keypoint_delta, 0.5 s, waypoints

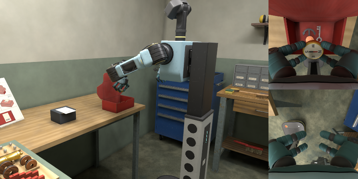R 254 344 1786, 0 100 0, 60 0 80, 28, tips 19 -22 109, 19 22 109, -19 22 109, -19 -22 109. L -103 373 1530, -21 97 15, 60 0 80, 32, tips 19 24 110, 19 -24 110, -19 -23 109, -19 23 108. Base. Camera 508, 1 22 97, 100 -2 0

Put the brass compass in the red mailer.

R500500500497500495502500503t500501500i500500500m500500500r500499499 L516501526489498492506499515t500496498i500507497m500507497r500493497 B500500500
